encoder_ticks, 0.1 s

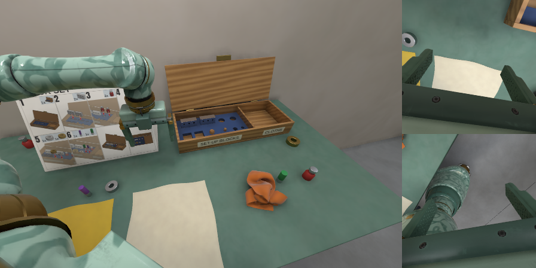R joints 140 74 -102 139 162 -124 110, 297 -285 1107, 0 0 -100, 0 -100 0, 110. L joints 125 71 -110 127 135 -109 127, 379 314 1021, -1 1 -100, 62 -79 -2, 110. Torso joints 305. Base. Head 26 43. Camera 154 36 1346, 66 32 -68, 43 -90 0
3640,2890,887,3634,3888,641,3296,110,3469,2861,791,3496,3582,804,3498,110,305,0,0,2048,2340,2537

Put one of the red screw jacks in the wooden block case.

3641,2888,888,3635,3889,642,3298,110,3469,2863,792,3496,3582,804,3496,110,305,-30,33,2044,2339,2537
